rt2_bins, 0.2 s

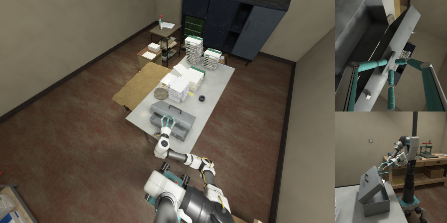R 460 257 279, 88 33 -35, 37 0 93, 25, tips 0 -19 199, 17 9 200, -17 9 200. Camera 50 32 1142, 45 26 -85, 50 -87 0

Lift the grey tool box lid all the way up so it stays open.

0 152 128 148 131 152 133 220 128 128 128 128 128 128 128 128 128
